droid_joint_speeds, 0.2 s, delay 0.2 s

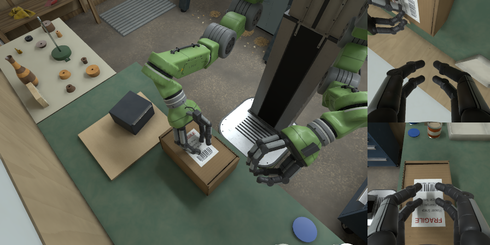R joints -11 29 47 41 85 -130 70, 623 57 990, 3 61 -79, 100 1 4, 26, tips 18 -21 147, 18 21 147, -18 22 146, -18 -21 146. L joints 19 -32 80 83 60 -88 -52, 597 230 1079, 87 -27 -42, -2 82 -58, 16, tips 18 16 147, 18 -16 146, -18 -15 146, -18 16 146. Torso joints 651. Base. Camera 828 266 1610, -31 -41 -86, -75 66 -5

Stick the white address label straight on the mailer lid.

[-0.01, 0.01, -0.08, 0.00, -0.07, 0.09, -0.09, 0.80, 0.000, 0.000, 0.000, 0.000, 0.000, 0.000, 0.000, 0.000, 0.000, 0.000, 0.000, 0.000, 0.00, 0.02, -0.01, -0.03, 0.00, 0.01, -0.01, 0.87, 0.000, 0.000, 0.000, 0.000, 0.000, 0.000, 0.000, 0.000, 0.000, 0.000, 0.000, 0.000, 0.000, 0.000, 0.000, 0.00]
